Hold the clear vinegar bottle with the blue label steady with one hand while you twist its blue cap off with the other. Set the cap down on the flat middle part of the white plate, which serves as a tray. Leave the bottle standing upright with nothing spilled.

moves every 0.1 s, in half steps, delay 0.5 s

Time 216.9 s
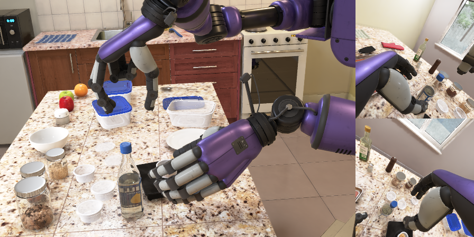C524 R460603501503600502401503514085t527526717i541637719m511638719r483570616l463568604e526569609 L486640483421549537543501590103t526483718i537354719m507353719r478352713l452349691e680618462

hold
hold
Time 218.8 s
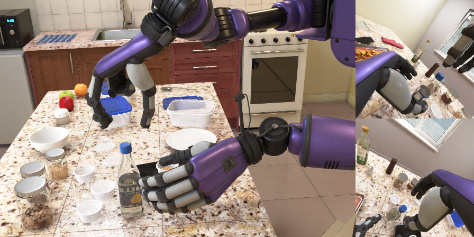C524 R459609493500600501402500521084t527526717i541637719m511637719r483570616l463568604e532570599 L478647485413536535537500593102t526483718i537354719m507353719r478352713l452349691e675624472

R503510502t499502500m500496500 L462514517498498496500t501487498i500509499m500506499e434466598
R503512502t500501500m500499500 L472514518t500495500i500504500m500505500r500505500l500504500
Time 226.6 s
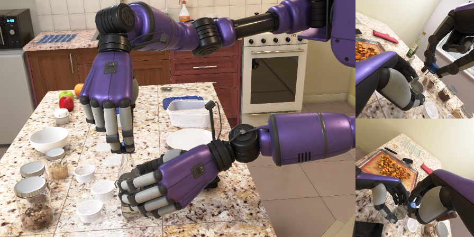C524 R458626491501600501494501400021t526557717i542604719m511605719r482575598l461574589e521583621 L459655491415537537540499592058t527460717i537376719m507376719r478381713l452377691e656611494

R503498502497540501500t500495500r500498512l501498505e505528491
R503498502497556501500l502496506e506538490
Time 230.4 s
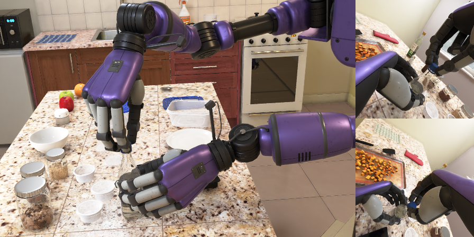C524 R458625491500600503463503407020t527559717i541604718m511606719r483575598l461573589e520588626 L459655491415538537540500592058t526460717i537376719m507376719r478381713l452377691e656611494

R502498501500500500500
hold
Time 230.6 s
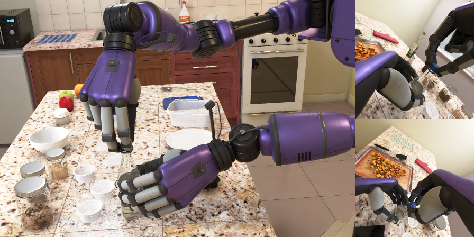C524 R458625491501600501484502401020t527559717i541604718m511606719r483575598l461573589e521586623 L459655491415538537540500592058t526460717i537376719m507376719r478381713l452377691e656611494

hold
Rt500523493i499491497m499489495
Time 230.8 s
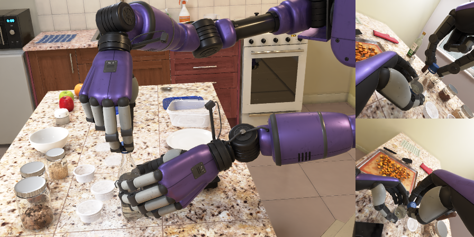C524 R458625491501600501494501400020t527559717i541604718m511606719r483575598l461573589e522584621 L459655491415538537540499592058t526460717i537376719m507376719r479381712l452377691e656611494

Rt500510497i499496499m500495498
R502500501498502499500t500499500i500501500m500501500
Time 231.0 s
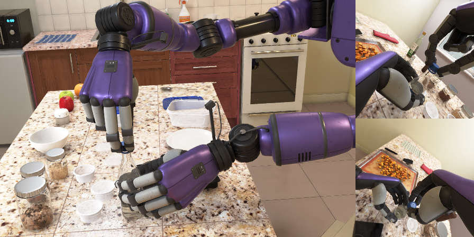C524 R458625491500600501494501400020t527559717i541604718m511606719r483575598l461573589e522584620 L459655491415538537540499592058t526460717i537376719m508376719r479381712l452377691e656610494

Rt500498500i500502500m500502500
Rt500498500i500503500m500503500
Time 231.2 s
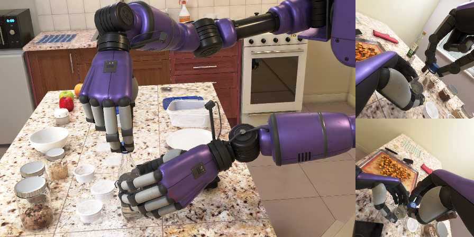C524 R458625491501600501495501400020t527559717i541604718m511606719r483575598l461573589e522584620 L459655491415538537540499592058t526460717i537376719m508376719r479381712l452377691e656610494

R501498503499502502500t500497500i500504500m500504500
R502498501499512502500t499492500i500509500m500508500r500500505l501498505
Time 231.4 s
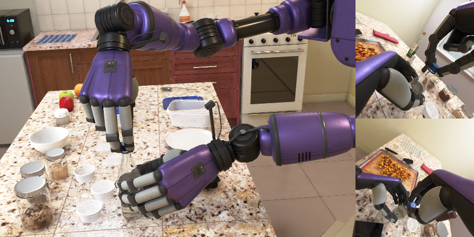C524 R458625491501600501494501400020t527559717i541604718m510606719r483575598l461573589e522584620 L459655491415538537540499592058t526460717i537376719m508376719r479381712l452377691e656610494

R502498501500524500500t499491500i500507501r500498506
R504498500500540500500t499494500i500505501r500495507l501497510e508520486
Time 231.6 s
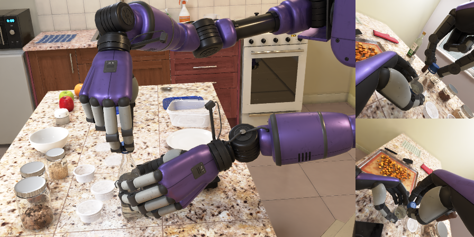C524 R458625491501600501494501400024t527557717i541606718m511607719r483575598l461573589e522584620 L459655491415538537540499592058t526460717i537376719m508376719r479381712l452377691e656610494

R504496500500556500500r500497509l500499506
R503498502500564500500i500501500r500499508l500500505e512530479
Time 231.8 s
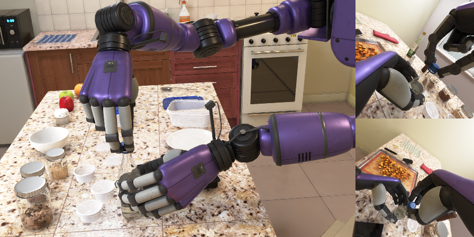C524 R458625491501600501493501400027t528555717i541608718m511609719r483575598l461573589e522584620 L459655491415538537540499592058t526460718i537376719m508376719r479381712l452377691e656611494

R502498501500566500500r499501506l501500503
R505500499500564500500r500500504l501500503
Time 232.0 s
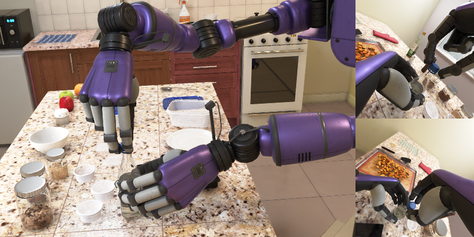C524 R458625491500600501487501401038t527550717i541613718m511615719r483574601l462572592e522585622 L459655491415538537540500592058t526460718i537376719m508376719r479381712l452377691e656611494

R505498499503564499500r500500503l501499502
R505498499504564500500l501499502
